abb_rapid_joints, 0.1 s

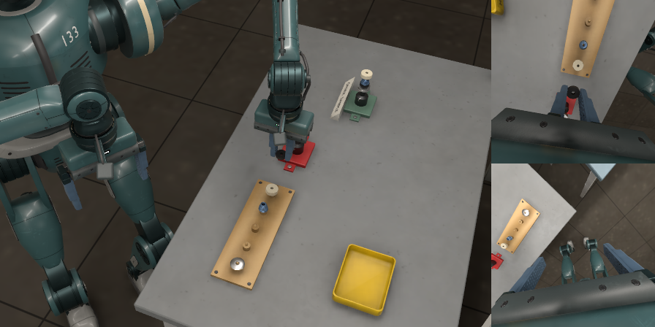R joints 112 15 -88 91 -69 98 -103, 416 -7 276, 0 0 -100, 0 -100 0, 110. L joints -37 117 25 111 106 -70 -22, 400 368 123, -1 1 -100, -82 -58 0, 22. Torso joints 389. Base. Camera 1055 -148 1046, -55 36 -76, 54 84 0
T_ROB_R: MoveAbsJ [111.6,15.3,-87.5,90.7,-69.0,97.7,-102.8], vmax, fine, tool0;
T_ROB_R: g_MoveTo 110.0;
T_ROB_L: MoveAbsJ [-36.9,117.4,25.1,111.0,105.9,-70.1,-22.2], vmax, fine, tool0;
T_ROB_L: g_MoveTo 22.0;
Set_torso [389.1];
Set_base [0.0,0.0,0.0];

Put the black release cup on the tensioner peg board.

T_ROB_R: MoveAbsJ [111.6,15.3,-87.5,90.6,-68.9,97.8,-102.8], vmax, fine, tool0;
T_ROB_L: MoveAbsJ [-45.2,126.8,30.2,107.9,109.7,-64.1,-18.2], vmax, fine, tool0;
T_ROB_L: g_MoveTo 0.0;
Set_torso [388.0];
Set_base [-0.1,0.0,0.0];
